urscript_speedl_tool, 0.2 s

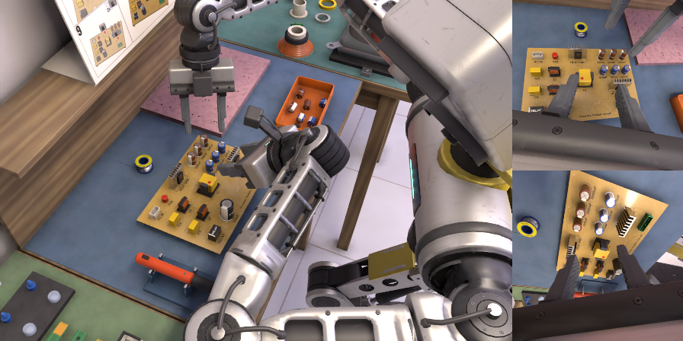R -75 654 659, 3 96 -30, 99 1 13, 50. L -15 652 574, -59 64 48, 63 0 78, 50. Base. Camera 1535, 2 76 64, 100 -3 0

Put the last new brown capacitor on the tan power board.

speedl(in_tool([-0.030, 0.044, -0.069, -0.21, 0.64, -0.94]), a=5) # right
rq_move(138) # right
speedl(in_tool([0.000, 0.000, 0.000, 0.00, 0.00, 0.00]), a=5) # left
rq_move(139) # left
set_base([0.000, 0.000, 0.00])
